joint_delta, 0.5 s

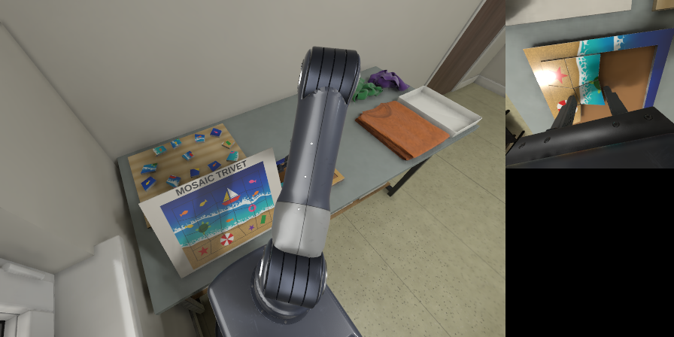R joints 41 53 99 -10 23 -133, 371 -292 837, 2 -11 -99, 98 19 0, 53. Torso joints 572. Base. Head -29 53. Camera 6 116 1590, 53 -29 -80, -48 -88 0

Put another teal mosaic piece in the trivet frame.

R498471502509528491502 B500500500
